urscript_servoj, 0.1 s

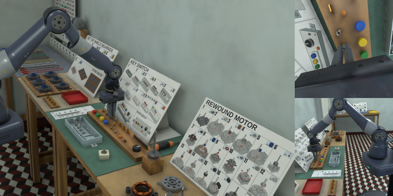R joints 23 55 72 0 52 -98, 550 -208 46, 0 -1 -100, -96 26 0, 9. Torso joints 512. Base. Camera -453 -1259 747, 71 59 -38, 66 -75 8
servoj([0.4006, 0.9647, 1.2629, -0.0042, 0.9082, -1.7034])
rq_move(234)
set_torso([0.512])
set_base([0.000, 0.000, 0.0000])

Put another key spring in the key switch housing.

servoj([0.4008, 0.9398, 1.2669, -0.0043, 0.9290, -1.7037])
rq_move(240)
